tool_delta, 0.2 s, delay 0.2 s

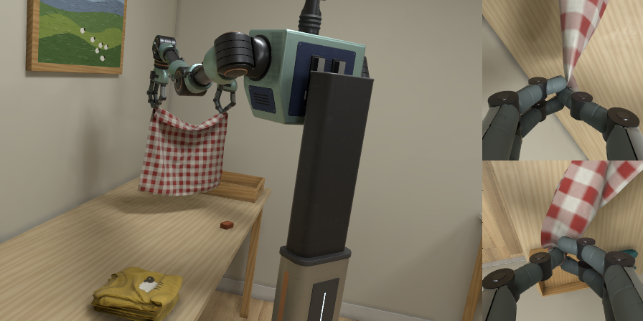R -60 180 1986, -8 99 11, -95 -10 29, 0, tips 0 -7 143, 12 3 145, -12 4 144. L -320 174 1806, -8 99 11, 68 14 -72, 0, tips 0 4 142, 12 -5 145, -12 -5 144. Base. Camera 646, 2 19 98, 99 -12 0

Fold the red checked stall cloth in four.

R500501500t500519490i500484492m500485493 L500499500t500482490i500515493m500515493 B496498503
